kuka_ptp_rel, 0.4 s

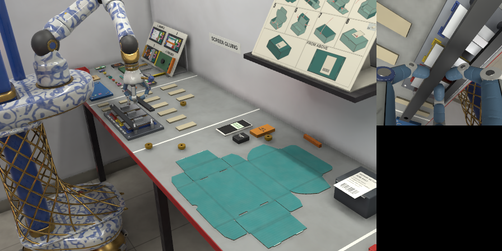R joints -20 61 -69 129 76 56 79, 341 -208 89, -1 0 -100, -100 -3 1, 26, tips 0 -25 133, 17 10 132, -17 9 132. Torso joints 559. Base. Camera -224 -1746 808, 41 78 -47, 86 -50 -7

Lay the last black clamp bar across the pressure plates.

PTP_REL {A1 1.18, A2 0.58, A3 1.40, A4 -0.01, A5 1.49, A6 -0.59, A7 -1.07}
GRIP(22.8)
